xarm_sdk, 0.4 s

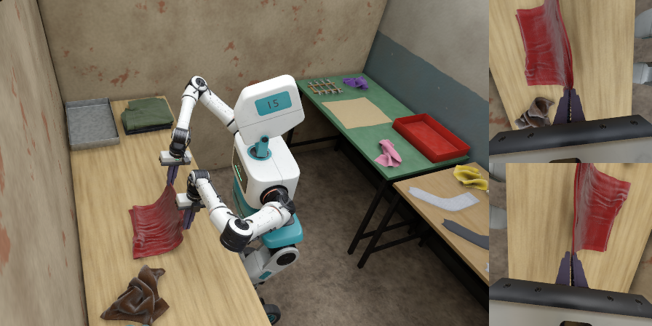R 418 -136 943, 18 2 -98, 98 12 19, 4. L 387 122 943, 18 2 -98, -98 -12 -18, 3. Base. Camera 550 1067 2134, -28 -70 -66, -96 27 11
right.set_servo_cartesian([418.4, -135.9, 942.8, 169.3, 0.0, 96.9])
right.set_gripper_position(26)
left.set_servo_cartesian([386.8, 121.7, 943.1, -169.5, 0.2, -83.1])
left.set_gripper_position(22)
base.move(0.0, 0.0, 0.0)

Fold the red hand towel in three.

right.set_servo_cartesian([390.4, -139.8, 918.5, 173.6, -0.1, 96.7])
right.set_gripper_position(41)
left.set_servo_cartesian([358.8, 118.6, 919.0, -174.0, 0.0, -83.0])
left.set_gripper_position(0)
base.move(0.0, 0.1, 0.0)
